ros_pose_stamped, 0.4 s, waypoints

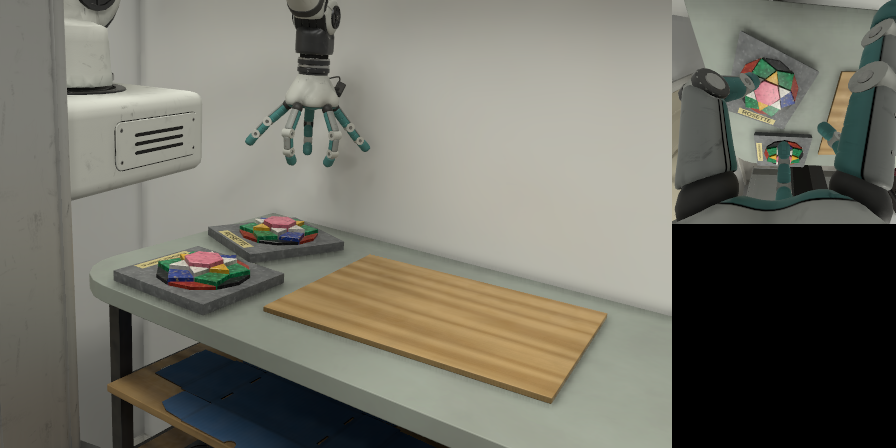R 743 38 180, 0 0 -100, -88 -47 0, 95, tips 0 -56 146, 111 -36 131, 33 45 147, -33 45 147, -112 -37 130. Base. Camera -445 -509 416, 89 36 -27, 39 -92 7
pose: {position: {x: 0.7431, y: 0.0382, z: 0.1801}, orientation: {x: 0.857, y: -0.516, z: 0.001, w: 0.000}}
gripper: {position: 0.0955}
thumb: {thumb_x: 0.0000, thumb_y: -0.0562, thumb_z: 0.1462}
index: {index_x: 0.1112, index_y: -0.0363, index_z: 0.1307}
middle: {middle_x: 0.0325, middle_y: 0.0450, middle_z: 0.1466}
ring: {ring_x: -0.0326, ring_y: 0.0450, ring_z: 0.1465}
little: {little_x: -0.1120, little_y: -0.0365, little_z: 0.1295}
base: {forward: 0.0000, left: 0.0000, turn_left: 0.000}

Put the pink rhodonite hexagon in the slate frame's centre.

finished: true
